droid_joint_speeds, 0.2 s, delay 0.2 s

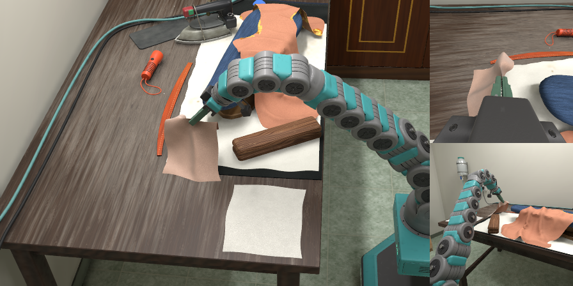R joints 4 14 -8 1 -3 32 22, 772 75 910, 63 -14 -76, -22 -98 0, 2. Torso joints 206. Camera 426 1395 2047, 16 -72 -67, -99 -15 -7

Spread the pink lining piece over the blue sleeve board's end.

[0.10, -0.08, 0.10, 0.07, -0.03, -0.04, -0.18, 1.00, 0.000]
